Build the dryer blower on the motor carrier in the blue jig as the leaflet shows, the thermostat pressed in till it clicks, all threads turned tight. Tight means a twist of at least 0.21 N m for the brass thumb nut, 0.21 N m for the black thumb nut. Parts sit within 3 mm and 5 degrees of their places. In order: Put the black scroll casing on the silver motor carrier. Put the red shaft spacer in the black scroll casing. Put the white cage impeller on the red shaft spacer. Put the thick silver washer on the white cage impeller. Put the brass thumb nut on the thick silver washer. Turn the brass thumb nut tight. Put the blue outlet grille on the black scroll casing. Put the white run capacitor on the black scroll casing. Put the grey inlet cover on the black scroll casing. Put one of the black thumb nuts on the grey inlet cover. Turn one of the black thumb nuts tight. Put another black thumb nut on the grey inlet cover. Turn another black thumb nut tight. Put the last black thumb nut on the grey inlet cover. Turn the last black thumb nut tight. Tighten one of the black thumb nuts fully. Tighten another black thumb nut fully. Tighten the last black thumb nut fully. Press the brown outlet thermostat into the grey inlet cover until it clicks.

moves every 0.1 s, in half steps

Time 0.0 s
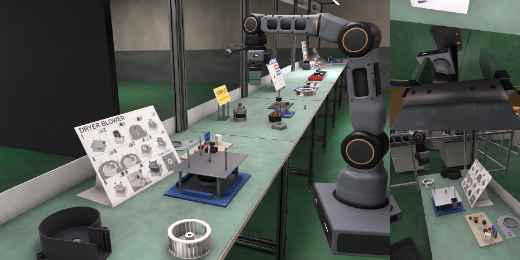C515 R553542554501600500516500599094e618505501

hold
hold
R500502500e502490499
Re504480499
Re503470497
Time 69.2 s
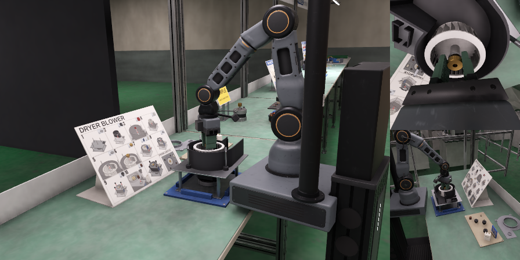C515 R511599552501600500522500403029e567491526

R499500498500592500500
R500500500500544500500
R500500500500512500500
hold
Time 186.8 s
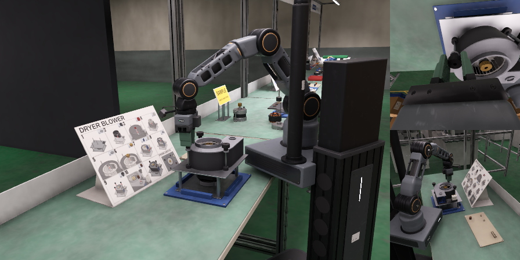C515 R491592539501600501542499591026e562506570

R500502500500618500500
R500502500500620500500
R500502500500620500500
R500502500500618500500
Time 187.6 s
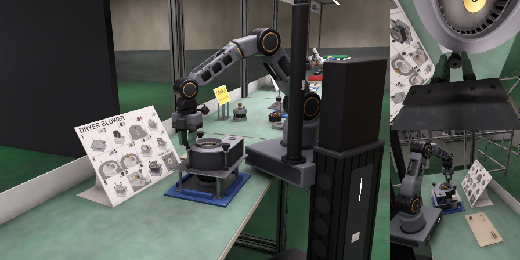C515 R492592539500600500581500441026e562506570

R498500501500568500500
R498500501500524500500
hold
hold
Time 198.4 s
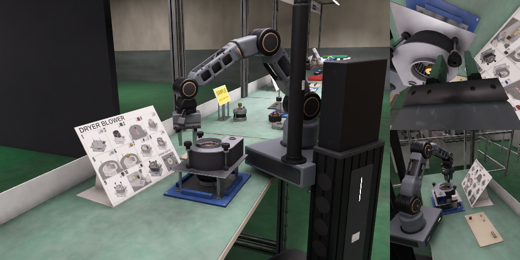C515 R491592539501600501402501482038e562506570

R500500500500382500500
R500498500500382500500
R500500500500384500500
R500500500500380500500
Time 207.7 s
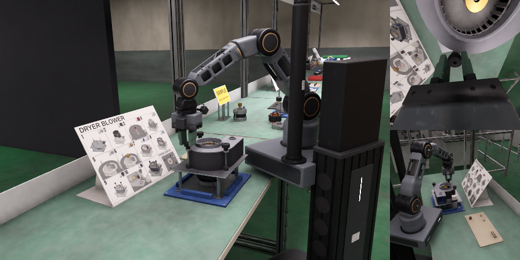C515 R491592539501600501588500453027e562506570

hold
hold
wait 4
R498502501500500500511
hold
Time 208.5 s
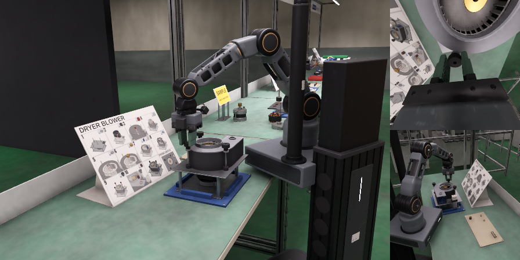C515 R491592539501600501588500452026e562506570

hold
hold
hold
hold
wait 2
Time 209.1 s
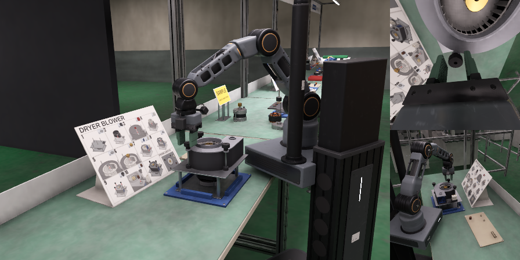C515 R491592539501600501588500452037e562506570

R503488501
R503474501500498500500
R508456499498482501500
R516448496500460500504
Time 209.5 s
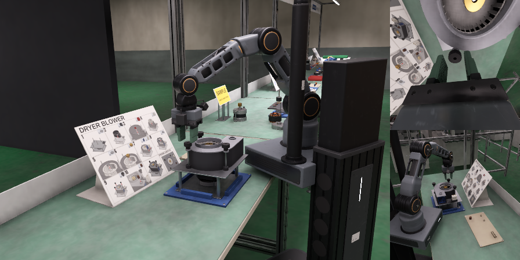C515 R492587539501600501590500456037e564505570

R528462493500432500500
R536482492500412500500
R539494491500404500500
R539498491500402500500
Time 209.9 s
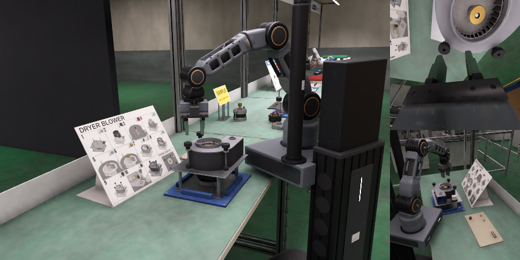C515 R498582538500600501600500506041e570500572

R540500493499400498500
R539500491499400498500
R539500491500402500500
R539500491500402500500
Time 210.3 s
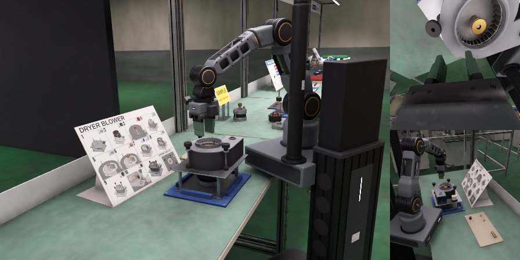C515 R507582535500600500562499578041e576498573

R540500493500402500500
R540500493500402500500
R539500491500402500500
R539500491500402500500
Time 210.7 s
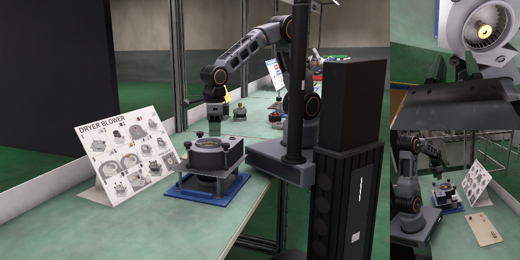C515 R516582533500600500493500600041e582495574

R538504492502406499500
R534510493502416499500
R526524494500432500500
R518534497500452500500
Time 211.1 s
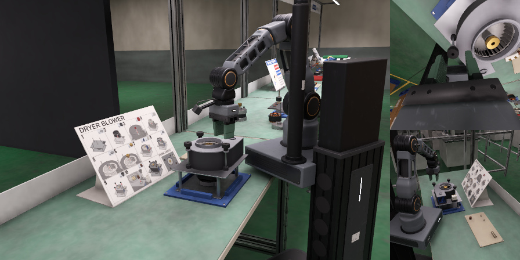C515 R523584532500600501436499577041e585494574

R510540498499476498500
R504536499
R500524500500500500500
R500512500500500500460
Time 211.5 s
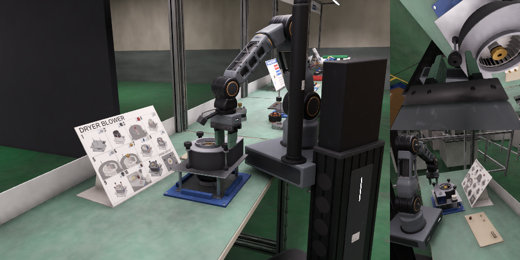C515 R525591532501600500428500569041e583495573

R500504500500500500460
R500502500500500500460
R500500500
R500500500500500500466
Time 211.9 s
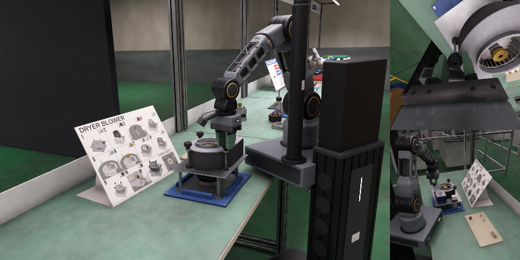C515 R525592532501600501428500569030e582495572

hold
hold
hold
R500500500500546500500
R500500500500590500500
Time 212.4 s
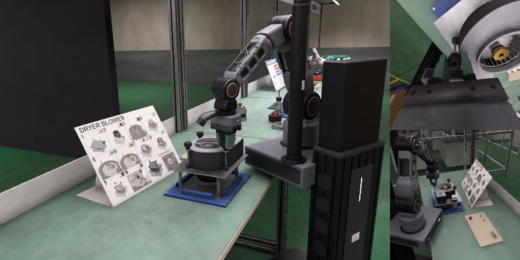C515 R525592532501600501437500578026e582495572

R500500500500608500500
R500500500500608500500
R500500500500608500500
R500500500500608500500
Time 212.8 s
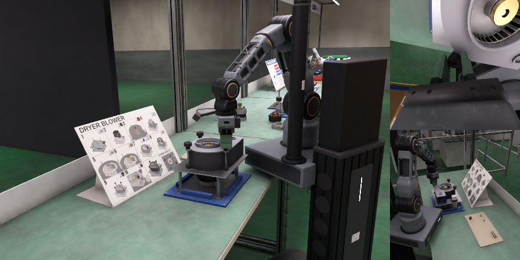C515 R525592531500600500513499599026e582495572

R498500501500610500500
R499500503500608500500
R499500503500610500500
R501500502500606500500
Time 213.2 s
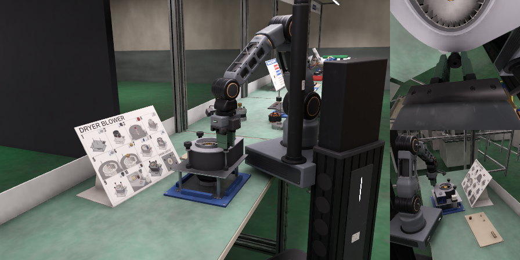C515 R525593531500600500581500559026e582495572

R501500502500586500500
R501500502500564500500
R501498502500554500500
R501498502500552500500
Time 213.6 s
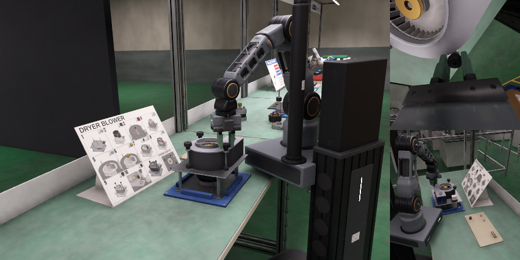C515 R524593531500600501600500510026e582495572

R501498502500554500500
R501498502500552500500
R501498504500536500500
R501498504500520500500
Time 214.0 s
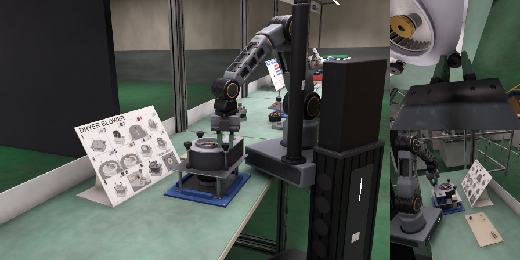C515 R524593531500600501598500479026e582495572

R501498504500512500500
R501498502500510500500
R501498502500508500500
hold
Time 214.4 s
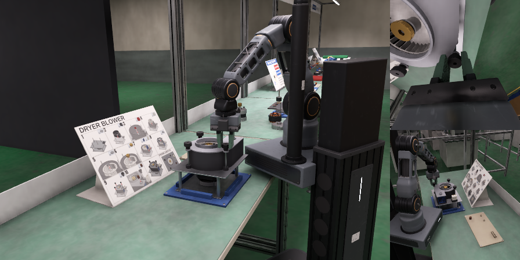C515 R524593531500600500596500471026e582495572

hold
R501498502500502500512
hold
hold
hold
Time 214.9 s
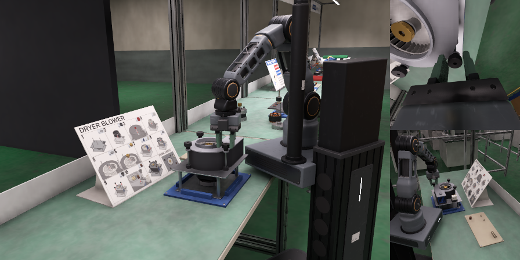C515 R524592531500600500595500470033e582495572

hold
hold
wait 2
R500488500
R501474502500498500500
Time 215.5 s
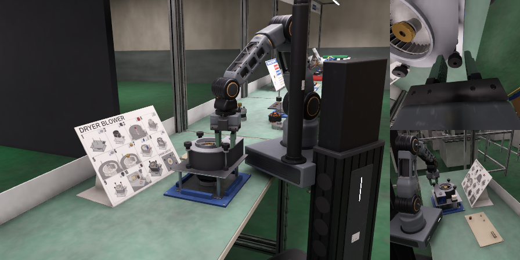C515 R524591531500600501595500470038e583495573

R496454512500482500500
R489446526500462500504
R476462544500434500500
R467486558502410499500
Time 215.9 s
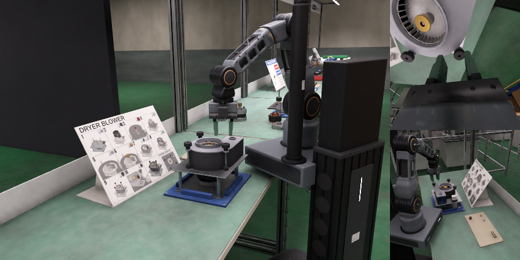C515 R522582537500600500600500498038e586493577

R463498564502400499500
R464500566500396500500
R465498563500398500500
R465498563501398502500
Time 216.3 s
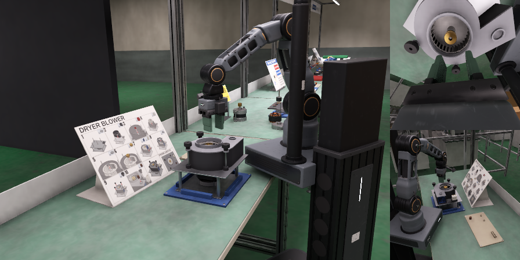C515 R514582551501600500574500567042e584493580

R466500565503396501500
R466500565503398501500
R466502561500402500500
R468506556500410500500
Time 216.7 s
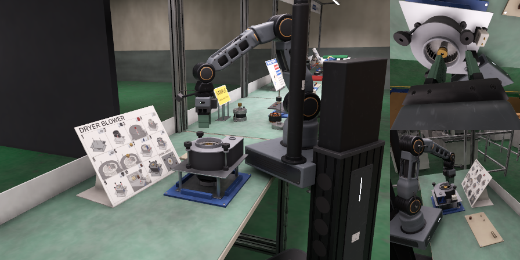C515 R507582565500600500507500600042e581494583

R476520544503432501500
R485534527503456501500
R493542514500476500500
R497540503
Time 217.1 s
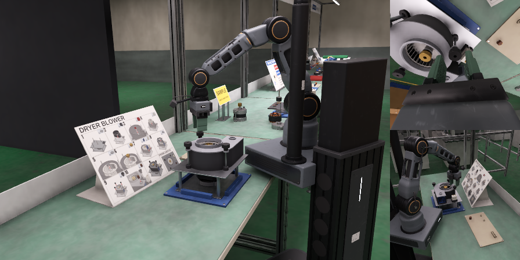C515 R503588571501600500471500596042e576496584

R500526500
R502512499502502499460
R500504500500502500460
R500502500500500500460
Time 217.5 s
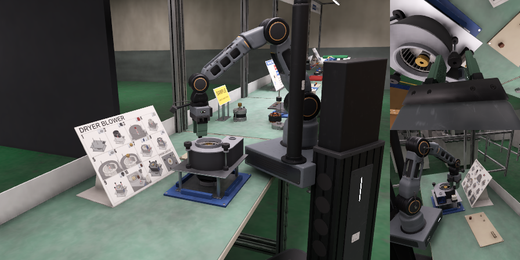C515 R503592571501600500471500596042e574497583

hold
hold
hold
R500498500500500500465
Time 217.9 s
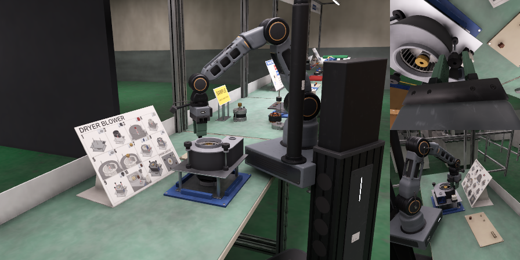C515 R503592571501600500471500596027e574497583

hold
hold
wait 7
R500498500501544502500
R500498500501588502500
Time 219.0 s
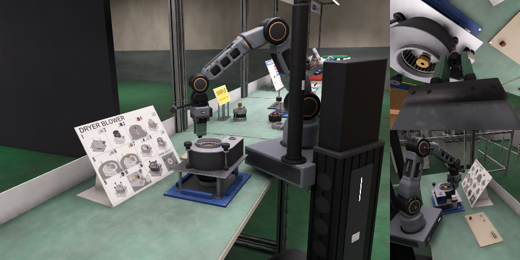C515 R503592571501600500482500598026e574497583

R500498500500604500500
R500498500500604500500
R500498500500606500500
R500498500500606500500
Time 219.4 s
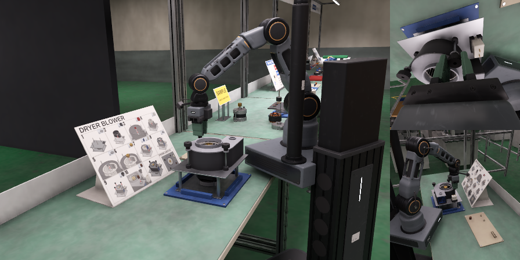C515 R503592571501600500557499582026e574497583

R501498502500606500500
R501498502500606500500
R501498502500608500500
R501498502500602500500
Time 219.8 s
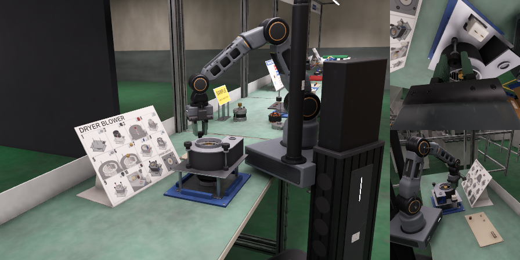C515 R503592571501600500599499517026e574497583

R501498502500584500500
R501496502501564502500
R501496502501554502500
R501496502500554500500
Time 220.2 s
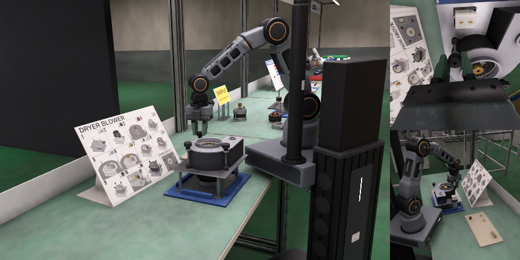C515 R503592571500600501595500470026e574497583

R501498502500552500500
R501496502500550500500
R501496502500536500500
R500496500500520500500
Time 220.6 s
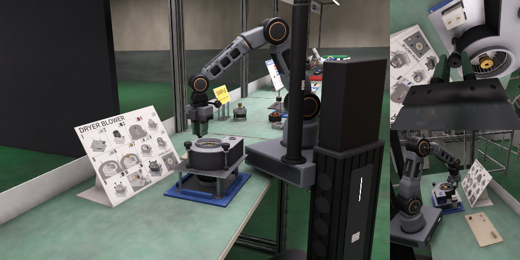C515 R503592571500600501578500438026e574497583

R500496500500514500500
R500496500500512500500
hold
hold
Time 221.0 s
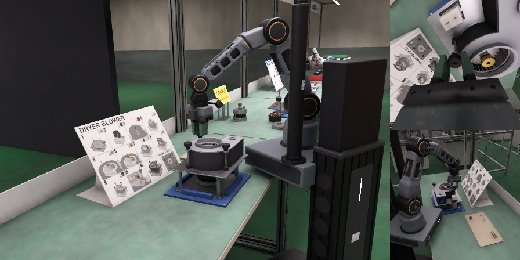C515 R503592571501600501574500433026e574497583

hold
hold
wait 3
R500496500499516503500
R500496500499528503500
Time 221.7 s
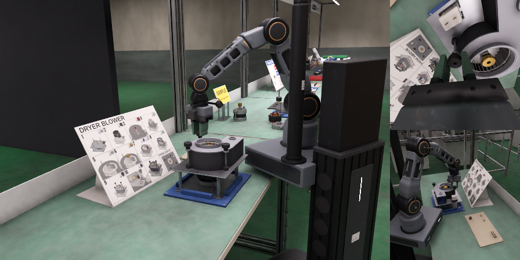C515 R503592571500600500571500430027e574497583

R500496500500526500500
R500496500500518500500
R501496502500514500500
R501496502500512500500
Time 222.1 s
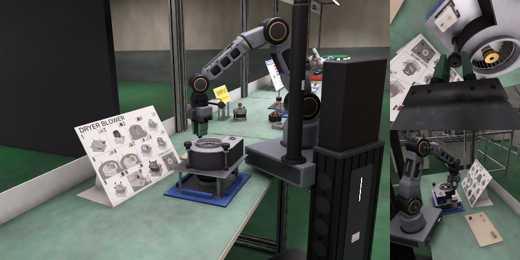C515 R503592571500600500562500421027e574497583

R501496502500510500500
hold
hold
R500496500500502500511
hold
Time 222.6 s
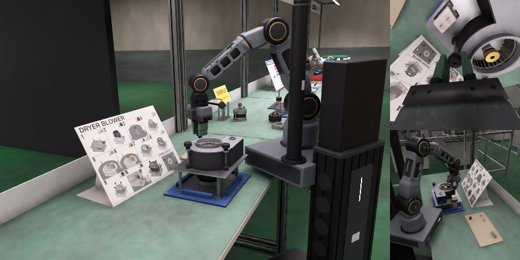C515 R503592571500600500559500419027e574497583

hold
hold
hold
hold
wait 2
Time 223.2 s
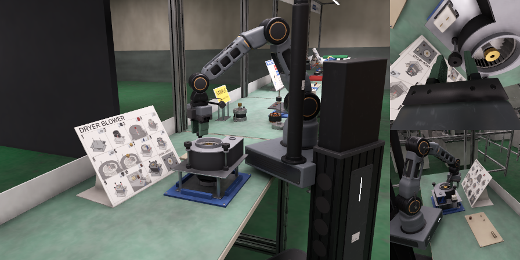C515 R503592571500600500559500419038e574497583

hold
hold
R502502499
R502504499
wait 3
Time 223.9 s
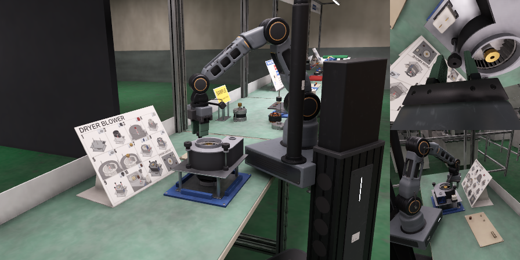C515 R503592571500600500559500419038e574497583

R500488500
R500474500500498500500
R497456493500488500500
R493448481500474500504
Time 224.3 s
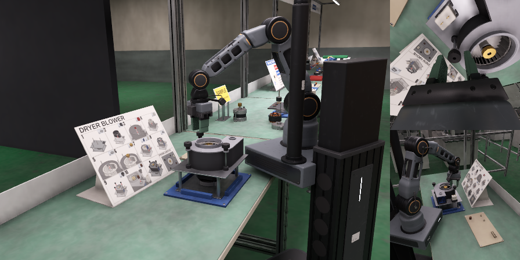C515 R503587571500600500562500421038e576496584

R486462460500446500500
R481482441500420500500
R475496430500408500500
R475500430500406500500
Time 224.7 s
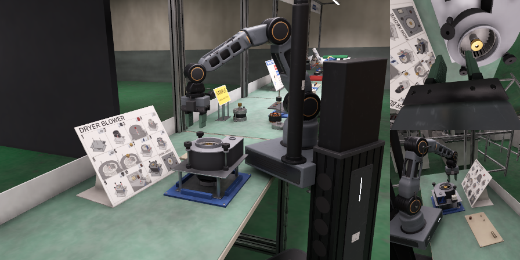C515 R499582559500600500593500463042e574497580

R476500430500406500500
R477500432500406500500
R478504438500414500500
R480512445500424500500
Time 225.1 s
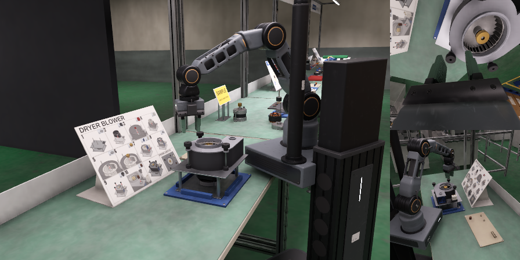C515 R493582545500600501595499531042e567502574

R487526462498448501500
R494536479498470501500
R497538493500488500500
R499534498500496500500
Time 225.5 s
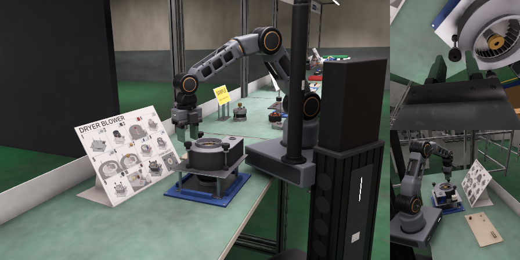C515 R491589539500600501583499555042e563505570

R500524500
R500512500498500501460
R500504500500500500460
R501500502500500500460
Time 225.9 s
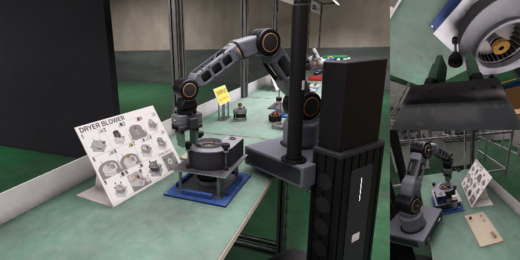C515 R491592539500600500583500556042e562506570

R500500500500500500460
hold
hold
hold
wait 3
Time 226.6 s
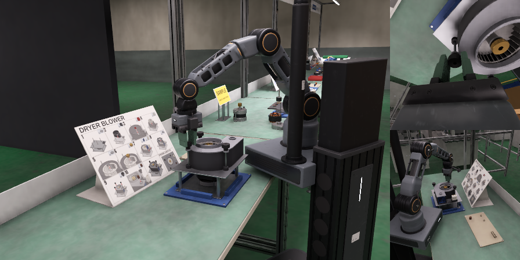C515 R492592539500600500583499556026e562506570

R498500501500518500500
R498500501500534500500
R498500501500542500500
R500500500500544500500
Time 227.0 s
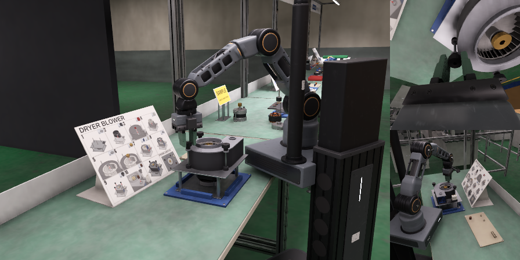C515 R491592539501600501592499540027e562506570

R499500498500544500500
R499500498500542500500
R499500498500530500500
R500500500501520502500
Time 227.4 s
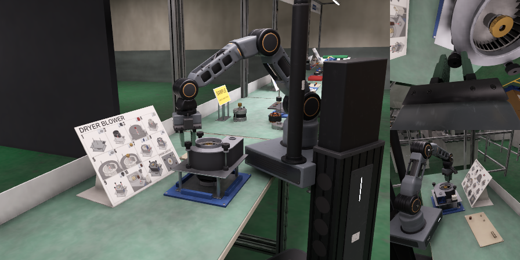C515 R492592539501600501599499514027e562506570

R498500501499514503500
R498500501498512501500
hold
hold
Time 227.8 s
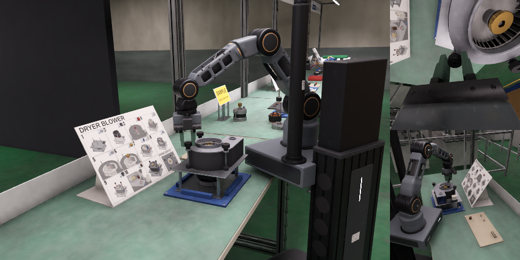C515 R492592539500600500600500508027e562506570

R500500500500504500511
hold
hold
hold
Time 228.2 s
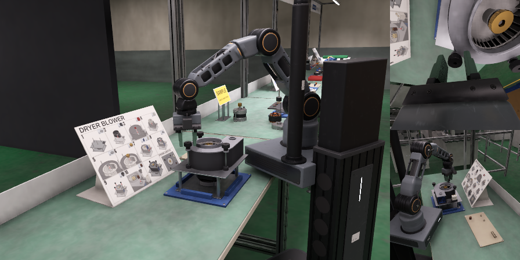C515 R491593539500600500600500507038e562506570

hold
hold
R500488500
R501472502
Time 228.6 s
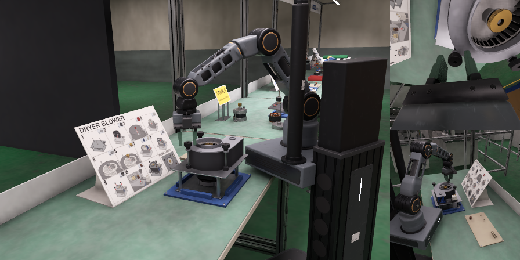C515 R491591539500600500600500506038e562506570

R501446504
R503430512500502500495
R510438541500508500500
R517458571500516500500
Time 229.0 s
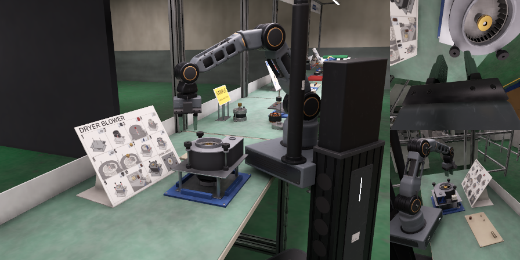C515 R493578545500600500600500502038e567502573

R523486590500520500500
R523510596502520499500
R524524598502520499500
R524526598500522500500
